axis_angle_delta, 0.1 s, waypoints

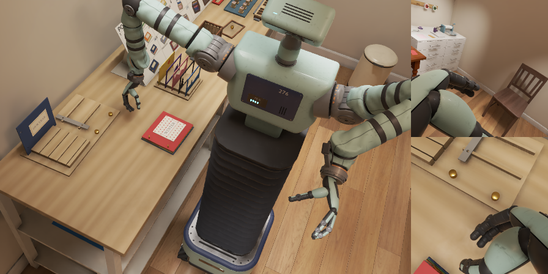R 69 -519 92, 38 61 -69, 8 -77 -63, 27, tips 13 20 104, 20 59 105, 5 59 105. L 497 206 498, 68 -58 -44, -61 -78 9, 81, tips 13 10 103, 18 -89 104, 3 -89 105. Base. Camera 1059 99 1322, -62 -18 -76, -41 90 11

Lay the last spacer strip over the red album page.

right position: 3.9 -5.2 -0.5; rotation: -0.43 -0.17 0.89 27.5; gripper: 2.7; thumb: 0.0 0.0 0.0; index: 0.0 0.0 0.0; middle: 0.0 0.0 0.0
left position: 0.0 0.0 0.0; rotation: -0.33 0.72 0.61 0.1
base: 0.0 0.0 0.1
